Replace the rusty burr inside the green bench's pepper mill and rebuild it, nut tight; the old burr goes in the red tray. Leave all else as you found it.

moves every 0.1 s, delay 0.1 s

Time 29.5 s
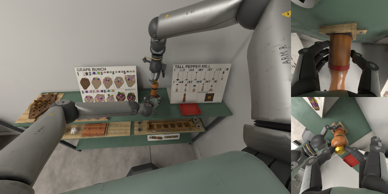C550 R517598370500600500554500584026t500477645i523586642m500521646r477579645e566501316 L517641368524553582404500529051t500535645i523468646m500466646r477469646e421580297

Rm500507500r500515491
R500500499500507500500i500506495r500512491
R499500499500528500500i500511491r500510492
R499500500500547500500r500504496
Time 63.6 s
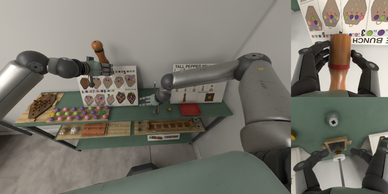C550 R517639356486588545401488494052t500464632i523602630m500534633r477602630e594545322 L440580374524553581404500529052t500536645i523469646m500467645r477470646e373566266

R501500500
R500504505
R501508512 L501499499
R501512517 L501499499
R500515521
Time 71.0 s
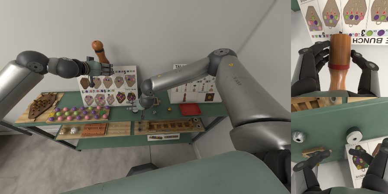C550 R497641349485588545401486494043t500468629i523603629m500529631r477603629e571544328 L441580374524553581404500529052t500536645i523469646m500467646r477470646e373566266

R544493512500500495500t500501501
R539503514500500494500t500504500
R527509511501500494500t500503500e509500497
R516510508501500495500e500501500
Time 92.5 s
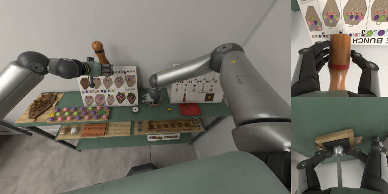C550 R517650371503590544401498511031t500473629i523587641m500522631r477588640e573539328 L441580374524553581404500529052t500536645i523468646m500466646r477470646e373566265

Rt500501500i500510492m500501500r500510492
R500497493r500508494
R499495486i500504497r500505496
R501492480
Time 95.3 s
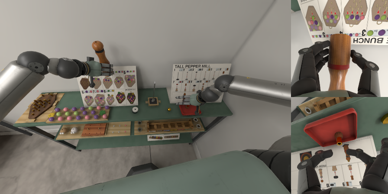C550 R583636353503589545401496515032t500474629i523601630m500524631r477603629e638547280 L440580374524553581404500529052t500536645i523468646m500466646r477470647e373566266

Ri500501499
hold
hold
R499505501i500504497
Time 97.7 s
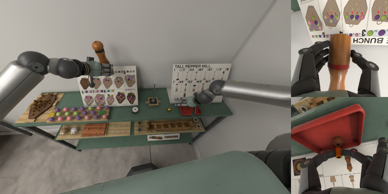C550 R582644357503589546401496515011t500482628i523597634m500511629r477596634e635548284 L440580374524553581404500529052t500536645i523468646m500466646r477470647e373566266

R478458500i500493505m500493497r500493505
R474456500t500505498
R471454500e483478524
R471455500i500496502r500496502e482475523
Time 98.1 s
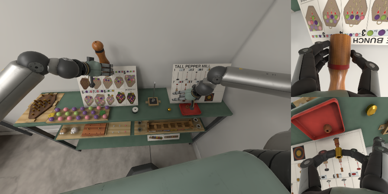C550 R573626358503589546401496515011t500483629i523589640m500511630r477589640e633543288 L440580374524553581404500529052t500536645i523468646m500466646r477470647e373566266

R470455501500499500500i500496502r500496502e478472523
R468457501i500496502r500495503e475466522
R465459503i500495503r500495502e469456522
R462463505e463452520
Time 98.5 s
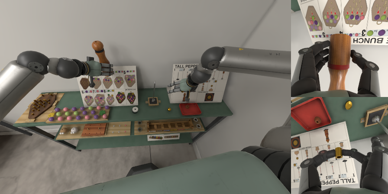C550 R559607358502589546401496514011t500483629i523585642m500512630r477584642e624531297 L440580374524553581404500529052t500536645i523468646m500466646r477470647e373566266

R460469508e460460520
R456474510500499500500r500496502e456468521
R453482512e452471520
R453488514500499500500e450476519
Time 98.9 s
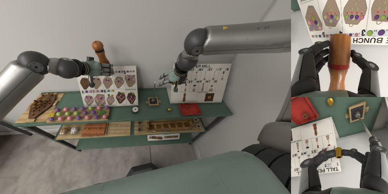C550 R541595362503589546401496513011t500483629i523581644m500512630r477580644e608513306 L440580374524553581404500529052t500536645i523468646m500466646r477470647e373566266

R452493516e450486520
R454498515500499500500e454495519
R465500512
R477500508
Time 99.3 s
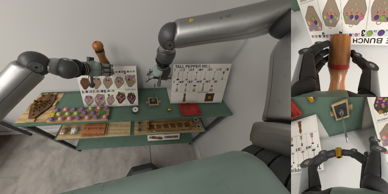C550 R521593369503589545401497512011t500483629i523581644m500512630r477577645e587506313 L441580374524553581404500529052t500536645i523468646m500466646r477470647e373566266

R490500503501499501500
hold
hold
hold
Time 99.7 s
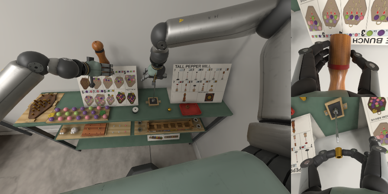C550 R517593371502589546401496512011t500483629i523581644m500512630r477577645e581506315 L441580374524553581404500529052t500536645i523468646m500466646r477470647e373566265

hold
hold
hold
R502499499
hold
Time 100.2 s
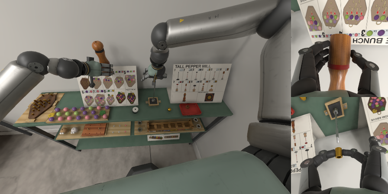C550 R517593371502589546401496512011t500483629i523581644m500512630r477577645e581506315 L441580374524553581404500529052t500536645i523468646m500466646r477470647e373566265

hold
hold
R500507498
R499514497501500500500
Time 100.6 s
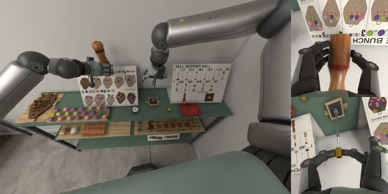C550 R517593371502589546401496511011t500483629i523581644m500512630r477577645e581506315 L441580374524553581404500529052t500536645i523468646m500466646r477470647e373566265

R499515498
R500512499
R501511498
R501511498
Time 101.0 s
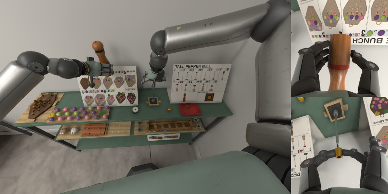C550 R516599371502589546401496511011t500483629i523581644m500512630r477577645e581509317 L441580374524553581404500529052t500536645i523468646m500466646r477470647e373566265

R501510499
R501509499
R501505498
R500501498
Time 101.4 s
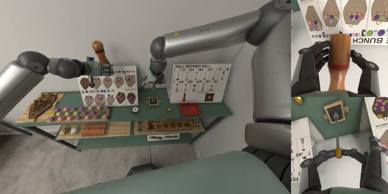C550 R517604371502589546401496512011t500483629i523581644m500512630r477577645e580512319 L441580374524553581404500529052t500536645i523468646m500466646r477470647e373566265

hold
hold
hold
hold
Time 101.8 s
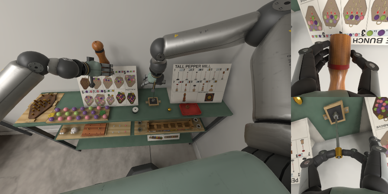C550 R516605370502589546401496512011t500483629i523581644m500512630r477577645e580512319 L441580374524553581404500529052t500536645i523468646m500466646r477470647e373566265

R501506499e496502502
R501515499e495506504
R500524499
R501530499
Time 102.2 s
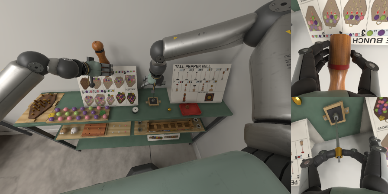C550 R516608371502588547401496511011t500483629i523581644m500512630r477577645e579513319 L441580374524553581404500529052t500536645i523468646m500466646r477470647e373566266

R501533499
R501533499
R501533498e492519508
R501533498e492519507
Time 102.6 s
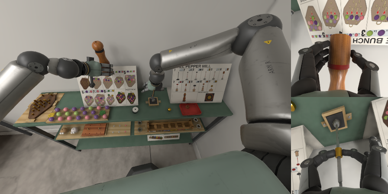C550 R517622371502589546401496512011t500483629i523581644m500512630r477577645e577521323 L441580374524553581404500529052t500536645i523468646m500466646r477470647e373566265

R500532499e493521507
R500532499e498527507
R501528499e501530506
R501525498t500504498m500494497
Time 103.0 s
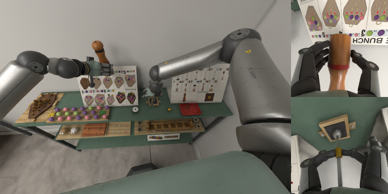C550 R517636371502589546401496512011t500483629i523581644m500511630r477577645e575530326 L441580374524553581404500529052t500536645i523468646m500466646r477470647e373566265

R501517498t500501499m500498499
R500510499t500499500m500501500
R500504499
Rt500499500m500501500
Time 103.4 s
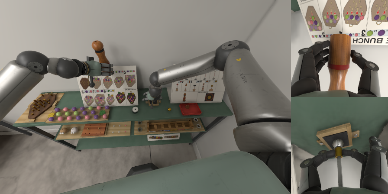C550 R517645371502589546401496512013t500482629i523581644m500512630r477577645e575537327 L441580374524553581404500529052t500536645i523468646m500466646r477470647e373566265

Rt500499500
Rt500497500m500503500
Rt500492501i500507496m500508500r500508496
Rt500493500i500512493m500508500r500514492
Rt500497500i500515490r500517490
